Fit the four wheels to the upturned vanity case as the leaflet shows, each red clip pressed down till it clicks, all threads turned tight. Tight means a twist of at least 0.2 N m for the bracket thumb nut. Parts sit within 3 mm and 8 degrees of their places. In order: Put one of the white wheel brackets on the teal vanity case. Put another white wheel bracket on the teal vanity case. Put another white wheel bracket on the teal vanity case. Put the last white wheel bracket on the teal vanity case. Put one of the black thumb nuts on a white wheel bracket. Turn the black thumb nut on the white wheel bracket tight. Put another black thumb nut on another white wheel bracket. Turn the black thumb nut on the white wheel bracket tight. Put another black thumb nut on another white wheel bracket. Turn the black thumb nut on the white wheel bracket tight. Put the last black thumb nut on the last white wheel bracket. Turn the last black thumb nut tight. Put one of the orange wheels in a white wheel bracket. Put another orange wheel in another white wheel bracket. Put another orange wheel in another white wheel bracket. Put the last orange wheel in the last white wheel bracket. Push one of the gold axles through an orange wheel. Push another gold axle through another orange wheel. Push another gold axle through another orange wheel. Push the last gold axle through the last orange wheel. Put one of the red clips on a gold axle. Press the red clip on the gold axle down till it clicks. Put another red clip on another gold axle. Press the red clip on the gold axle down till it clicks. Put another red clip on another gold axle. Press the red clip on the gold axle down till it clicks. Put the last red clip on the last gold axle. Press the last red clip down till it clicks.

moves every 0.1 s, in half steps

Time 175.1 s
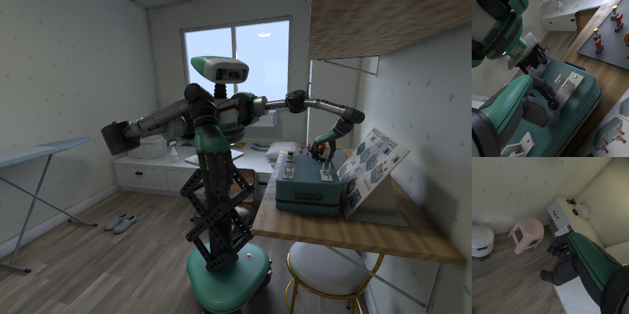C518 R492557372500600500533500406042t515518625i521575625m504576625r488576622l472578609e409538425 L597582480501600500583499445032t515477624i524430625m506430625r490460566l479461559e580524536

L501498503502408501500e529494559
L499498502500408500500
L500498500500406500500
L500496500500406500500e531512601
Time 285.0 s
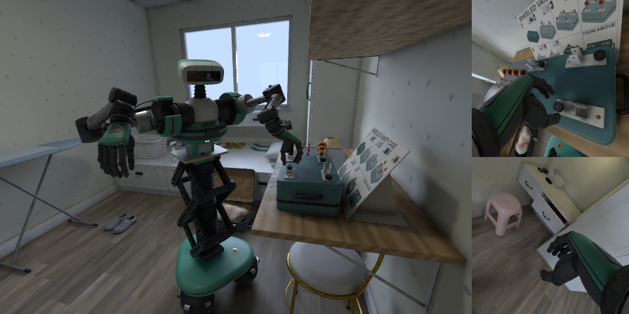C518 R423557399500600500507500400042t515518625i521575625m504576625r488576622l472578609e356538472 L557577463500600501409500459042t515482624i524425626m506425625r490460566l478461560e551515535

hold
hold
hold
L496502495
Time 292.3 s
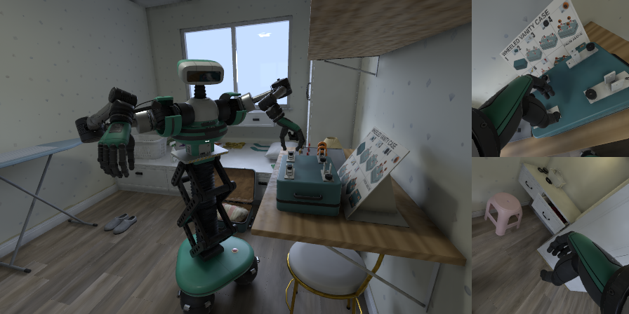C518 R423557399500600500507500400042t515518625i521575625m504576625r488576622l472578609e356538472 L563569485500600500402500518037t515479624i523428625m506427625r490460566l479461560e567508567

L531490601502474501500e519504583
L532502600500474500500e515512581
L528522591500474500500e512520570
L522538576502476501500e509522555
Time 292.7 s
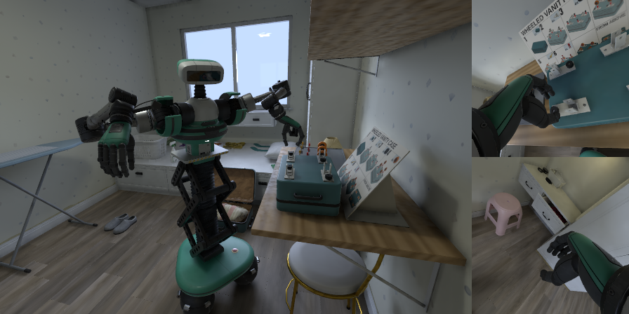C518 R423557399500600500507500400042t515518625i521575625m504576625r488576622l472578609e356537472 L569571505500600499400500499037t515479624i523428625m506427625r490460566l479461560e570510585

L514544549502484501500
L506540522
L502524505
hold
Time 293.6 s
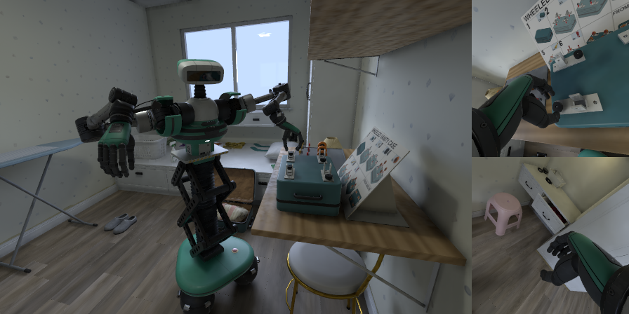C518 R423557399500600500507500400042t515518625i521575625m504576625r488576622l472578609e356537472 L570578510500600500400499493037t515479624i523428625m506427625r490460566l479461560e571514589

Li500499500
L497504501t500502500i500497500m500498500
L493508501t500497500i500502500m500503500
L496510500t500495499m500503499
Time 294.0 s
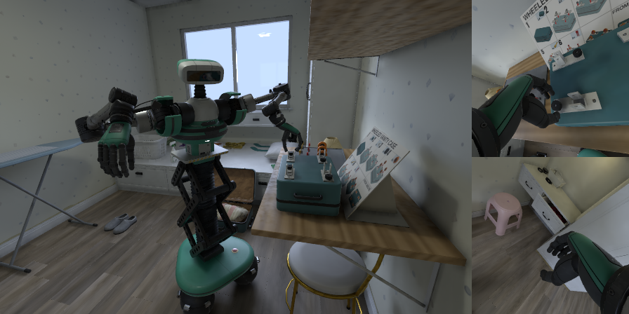C518 R423557399500600500507500400042t515518625i521575625m504576625r488576622l472578609e356537472 L569579510499600500400499493036t515478624i524427625m506428625r490460566l479461560e571514589

L498510499t501484497i499508499m500508498r500500498l500500498
L500512500t500499500i500502500m500501500r500501500l500501500
L500512500t500494499i500503500m500504500r500500499l500500499
L499512502t500498500m500502500r500499498l500499498
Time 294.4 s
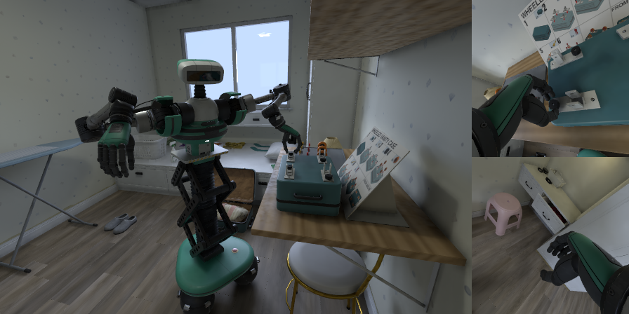C518 R422557399500600500507500400042t515518625i521575625m504576625r488576622l472578609e356537472 L569581510499600500400499493024t516472623i523432625m506433625r490460565l479461558e572515588

L501510503r500499498
Lt500494499i500503499m500502499r500500498
Lt500493499m500503500r500500498
Lt500492498i500503499l501500499
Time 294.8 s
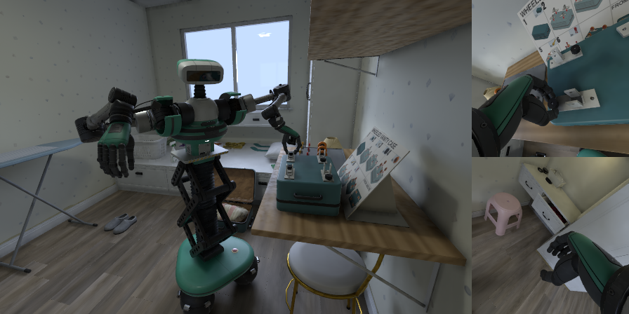C518 R422557399500600500507500400042t515518625i521575625m504576625r488576622l472578609e356537472 L569582510499600500400499493021t516471624i523435624m506435624r490459563l478460557e572515588

Lt500491498i500503500m500503500
Lt500489498i500504500m500504499
Lt500488497m500505498r500499499l500500499
Lt500486496i499505499m499506498
Lt501484495i499506498m499506498r500500499l500500499
Lt501483495m500507498r500500499
Lt501482494i499506498
Lt501481494i499507498m500507497r500499499l500499499
Lt501480493m499508497
Lt501479493i499508498r499500499
Lt501478492m500509496r499500499l500500499
hold
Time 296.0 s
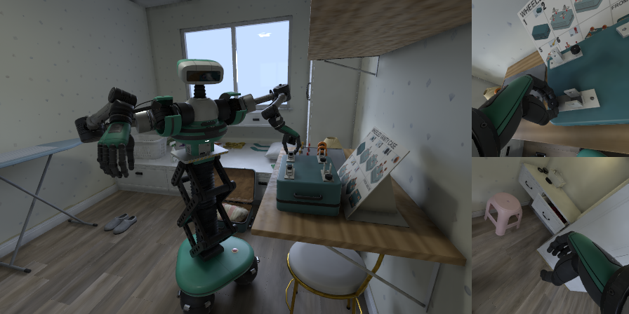C518 R422557399500600500507500400042t515518625i521575625m504576625r488576622l472578609e356537472 L569582510499600500400499493017t516470624i523437625m506437624r490458559l478459554e572515588

L504500502500506500500t501476491i499509497m500510496r500499499
L503500499501530498500
L504500500499556497500t501474490i498510496m499511495r500500499l501500499
L504500502498568499500e496522575
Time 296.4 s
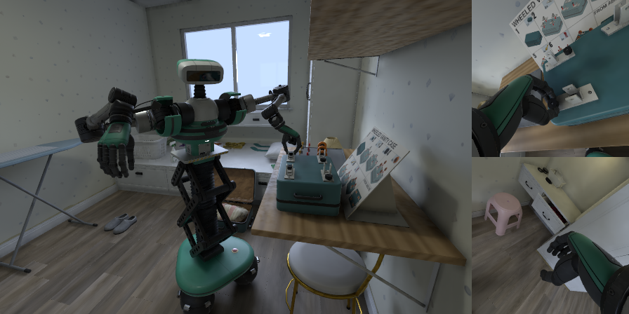C518 R422557399500600500507500400042t515518625i521575625m504576625r488576622l472578609e356537472 L569582510500600500401500515017t519470624i523437625m506438624r490458558l478459553e572517594

L504500500500572500500t498472489i498512496r500500499
L504500497500572500500t496471488i499514495r500499499l500499499
L502500496498572499500
L500498496498574499500t496470487i498516495r500499499
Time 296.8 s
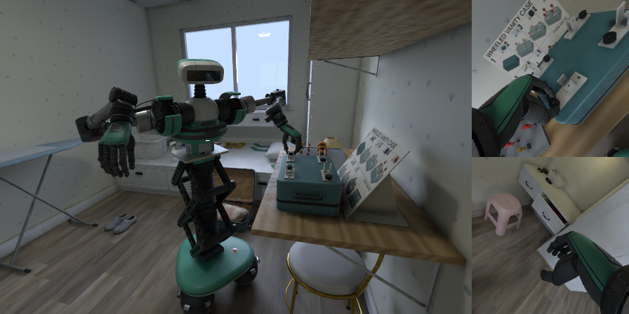C518 R423556399500600500507500400042t515518625i521575625m504576625r488576622l472578609e356537472 L569582511500600501421499562015t522468624i524436625m505442623r490457557l478458552e569524609

L500498496498570499500
L498498495498554499500t492471487i497517494r500500499l500500499
L498496495497536501500t489472487i498519493m501506497
L498496492497528501500
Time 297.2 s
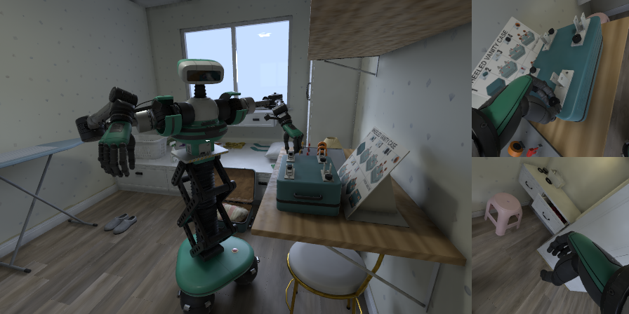C518 R423556399500600500507500400042t515518625i521575625m504576625r488576622l472578609e356537472 L570582511500600500451499587013t526466623i523434625m505443623r490457556l478458551e567528617

L497496494498528499500t486472487
L497496494498528499500
L495498493499526502500t484472487m501504498
L498500499500494500500
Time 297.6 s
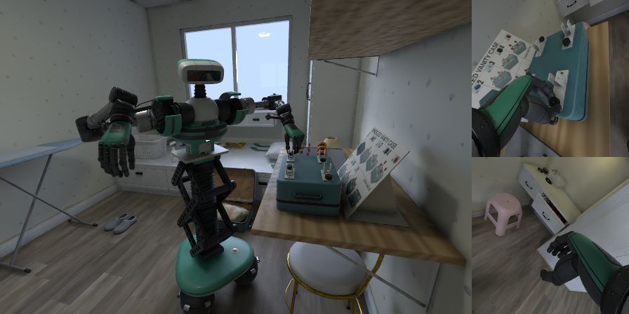C518 R423556399500600500507500400042t515518625i521575625m504576625r488576622l472578609e356537472 L570582511500600500465500594013t525467623i523435625m505444623r490457556l478458551e566530619

Lt483472487
hold
L499500497
hold
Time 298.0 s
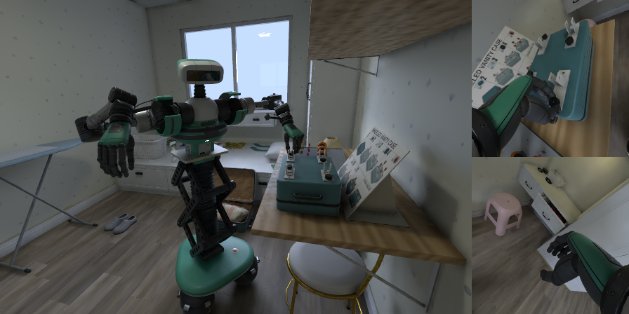C518 R422556399500600500507500400042t515518625i521575625m504576625r488576622l472578609e356537472 L570582511501600500460500591014t523467623i523434625m505442623r490457556l478458551e566529619

L500500500500500500500
hold
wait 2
Lt491477490i499515495m500504498
Lt494491497i500506498m500502499
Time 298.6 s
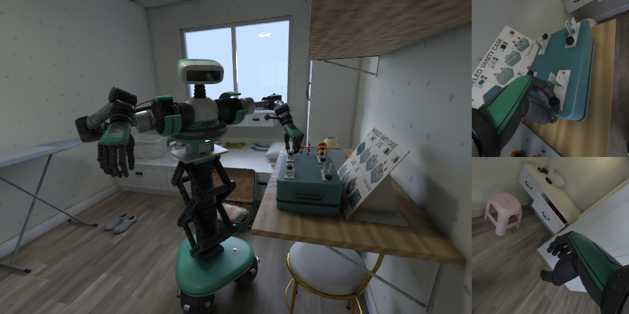C518 R422557399500600500507500400042t515518625i521575625m504576625r488576622l472578609e356537472 L569582511501600500459500591014t523467623i524434625m505442623r490457556l478458551e566530619

Lt500501500i499500500m500499500
L503500499i499499500
Lt499502500i499498500m500497500
Lt498502500i500498500m500496500
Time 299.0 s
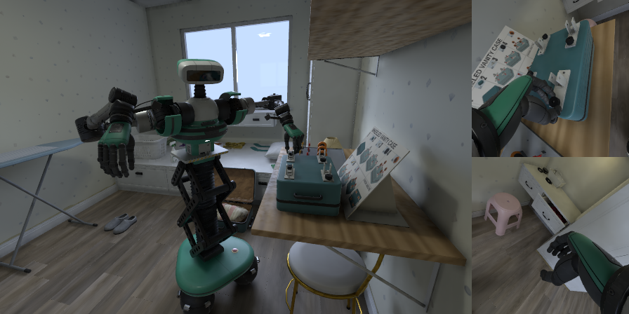C518 R423557399500600500507500400042t515518625i521575625m504576625r488576622l472578609e356537472 L570582511501600500459500591019t524470624i524432625m505440623r490457556l478458551e566530619

Lt497506500i500495500m500492501r500500501l500500501
Lt494509500i500494500m501490501r500501502l500502504
Lt494507501i500497500m501492502r500502506l500501503
Li500501500m501495501r500501504l501502505
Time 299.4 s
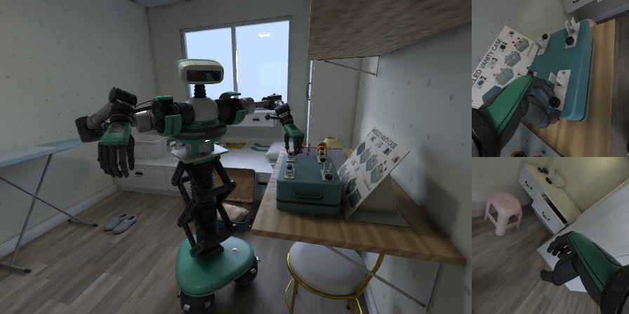C518 R423557399500600500507500400042t515518625i521575625m504576625r488576622l472578609e356537472 L570582511501600500459500591035t518478624i524427625m506430625r490459560l478460554e566530619

L500498500t497501500i500502500l501500503
L498486499500502500500r500500502l500499503
L501472498t499497500i500502500m500501500r500501505l501501503
L526474498500496500500t500493499i500503499m500502499r500501504l501501502
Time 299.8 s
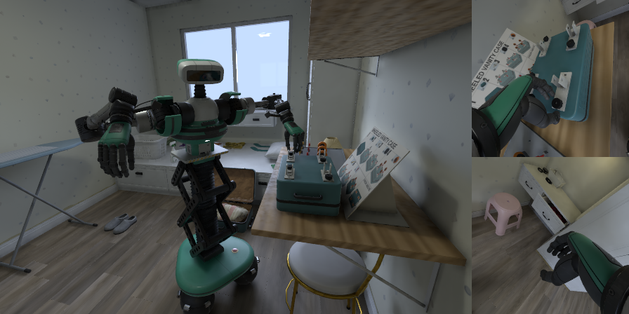C518 R423557399500600500507500400042t515518625i521575625m504576625r488576622l472578609e356537472 L570579510501600500460500592033t516477624i524429625m506429625r490460565l479461559e566529619

L551486498500488500500t499499500i500501500m500501500l501501502
L563496505499478502500t500493499i500503500m500503500l501500500
L563500514500468500500t501482495i499509498m500508498r500500497l500500498
L556502519500464500500t500499500i500501500m501500500r500500501l499500500
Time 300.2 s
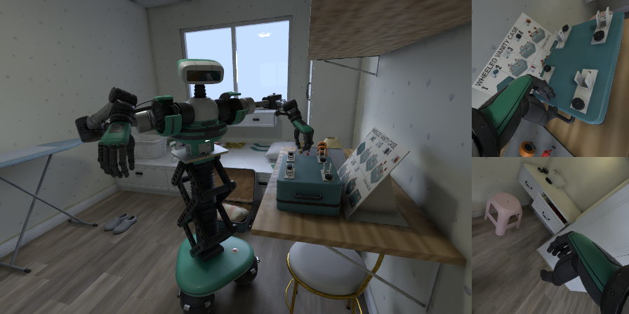C518 R423557399500600500507500400042t515518625i521575625m504576625r488576622l472578609e356537472 L582578512500600500446500584019t516468623i523434625m506433624r490460565l479461559e566529619

L549504522500462500500t499508502i500496501m500497501r500500501l500500501
L547506526500462500500
L545506527501462498500
L545508527501462498500
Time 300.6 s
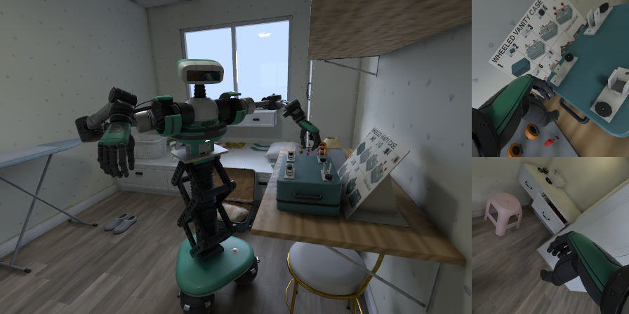C518 R423557399500600500507500400042t515518625i521575625m504576625r488576622l472578609e356537472 L594579518500600500422500563030t515475624i523430625m506430625r490460566l479461560e566530619

L544508528500462500500
L543508530500462500500
L542508532500462500500
L540508531501462498500
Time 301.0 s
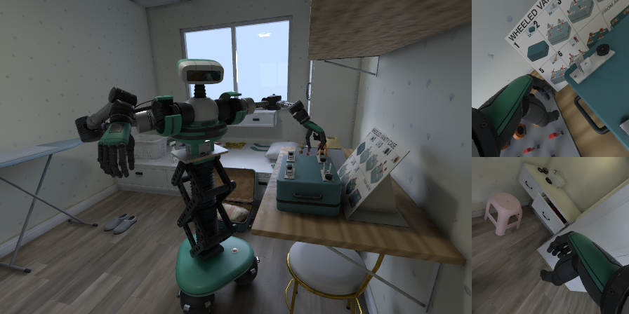C518 R423557399500600500507500400042t515518625i521575625m504576625r488576622l472578609e356537472 L603581524500600500408500538031t515476625i523430625m506430625r490460566l479461560e565530620

L539508533503462499500
L539508533502464501500
L539510533500464500500
L538510534500462500500
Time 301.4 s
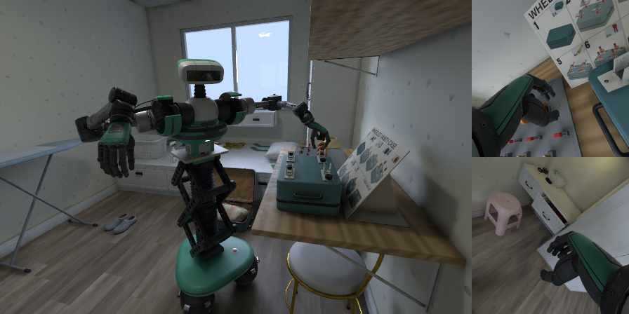C518 R423557399500600500507500400042t515518625i521575625m504576625r488576622l472578609e356537472 L612583531499600500401500511031t515476625i523430625m506430625r490460566l479461560e566530619

L537510536500462500500
L537510536500462500500e507492492
L535512535503462499500e506492489
L534510537503462499500e506494489
